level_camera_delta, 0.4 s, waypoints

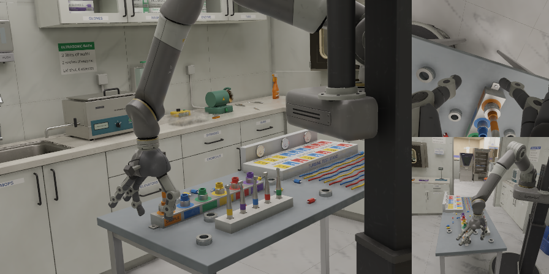R -170 440 1246, 0 100 0, -85 0 53, 72, tips 0 -49 176, 30 124 157, 0 47 178, -30 124 157. Base. Camera 1338, -1 19 98, 100 6 0

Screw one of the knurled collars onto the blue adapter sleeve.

R580516450500507500501t500500500i500500500m500500500r500500500 B500500500
